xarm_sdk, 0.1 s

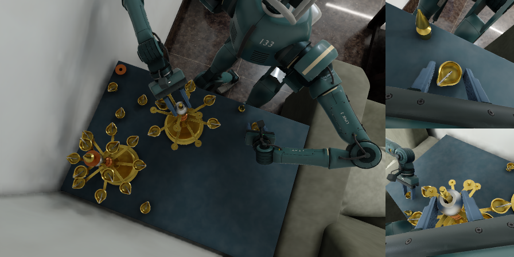R 465 22 278, 14 76 -64, 98 -18 0, 43. L 245 239 27, -48 -43 -77, -66 75 -1, 54. Base. Camera 596 225 1120, -13 -15 -98, -74 68 0
right.set_servo_cartesian([464.6, 22.2, 277.9, -179.8, -50.2, 79.4])
right.set_gripper_position(332)
left.set_servo_cartesian([245.0, 238.7, 27.0, -179.4, -39.9, -139.0])
left.set_gripper_position(414)
base.move(0.0, 0.0, 0.0)

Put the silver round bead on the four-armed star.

right.set_gripper_position(443)
left.set_servo_cartesian([244.9, 238.7, 27.0, -179.4, -39.9, -139.0])
left.set_gripper_position(105)
base.move(-0.2, -0.1, 0.0)
